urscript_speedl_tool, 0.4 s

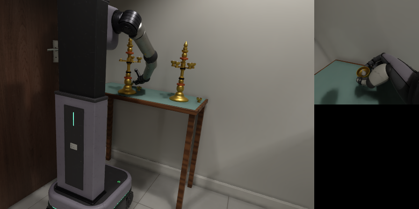R -187 293 1745, -83 49 28, 32 0 95, 19, tips 12 17 104, 12 61 105, 5 37 57, -8 34 51. Base. Camera 1089, 2 25 97, 100 -10 0

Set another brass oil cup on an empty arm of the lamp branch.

speedl(in_tool([0.167, -0.044, -0.149, 0.00, 0.00, 0.00]), a=5)
rq_move(240)
set_thumb([0.000, 0.000, 0.000])
set_index([0.000, 0.000, 0.000])
set_middle([0.000, 0.000, -0.004])
set_ring([0.000, 0.000, -0.004])
set_base([0.000, 0.000, 0.000])
